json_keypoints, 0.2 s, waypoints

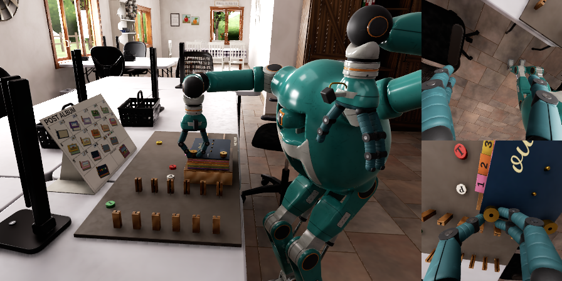R 498 -62 868, 0 2 -100, -99 13 0, 17, tips 0 -20 146, 12 18 146, -12 12 145. L 320 425 1052, 0 0 -100, 0 -100 0, 126, tips 0 75 145, 12 -74 147, -12 -74 147. Base. Camera 777 845 1275, -33 -88 -35, -94 35 1
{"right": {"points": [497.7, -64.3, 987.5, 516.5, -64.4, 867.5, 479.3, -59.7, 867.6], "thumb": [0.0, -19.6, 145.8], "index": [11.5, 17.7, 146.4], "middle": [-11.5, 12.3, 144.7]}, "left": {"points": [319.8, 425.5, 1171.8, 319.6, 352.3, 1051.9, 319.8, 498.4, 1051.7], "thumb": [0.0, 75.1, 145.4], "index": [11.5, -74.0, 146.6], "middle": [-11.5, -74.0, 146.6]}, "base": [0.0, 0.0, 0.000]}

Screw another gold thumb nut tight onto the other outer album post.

{"right": {"points": [498.0, -68.9, 987.1, 507.1, -70.3, 867.0, 487.8, -65.1, 867.2], "thumb": [0.0, -7.3, 141.2], "index": [11.5, 8.9, 143.9], "middle": [-11.5, 10.7, 144.1]}, "left": {"points": [319.4, 423.5, 1173.0, 319.3, 350.5, 1053.0, 319.5, 496.6, 1053.0]}}
